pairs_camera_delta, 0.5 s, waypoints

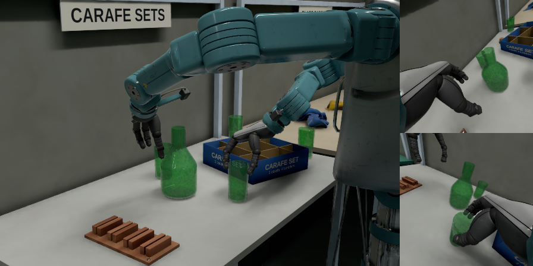R 105 92 1244, -26 96 -8, -80 -16 58, 56, tips 15 11 124, 21 82 125, 4 82 125. L -117 37 1147, 19 89 41, 49 27 -83, 73, tips 15 -3 125, 21 -91 126, 4 -91 125. Base. Camera 506, 1 -97 -26

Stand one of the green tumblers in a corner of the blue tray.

R: position x=+0 y=-1 z=+0 grip=-21 thumb thumb_x=+1 thumb_y=+16 thumb_z=-2 index index_x=-1 index_y=-11 index_z=-1 middle middle_x=+0 middle_y=-5 middle_z=-1 | L: position x=+0 y=+0 z=+0 grip=+1 thumb thumb_x=+0 thumb_y=+0 thumb_z=+0 index index_x=+0 index_y=+0 index_z=+0 middle middle_x=+0 middle_y=+0 middle_z=+0 | base forward=+0 left=+0 turn_left=+0.0
